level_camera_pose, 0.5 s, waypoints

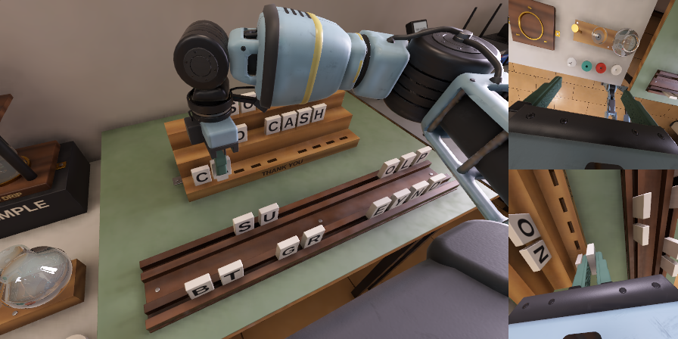R -69 327 325, -1 100 -1, 40 0 -92, 11. L -463 174 21, 0 100 0, 91 0 41, 110. Base. Head -24 46. Camera 1291, 0 72 69, 100 0 0
R483582331499600499540500408011 L384543255500600500591500541110 B500500500 E500500

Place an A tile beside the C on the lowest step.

R480588341499600500540500408000
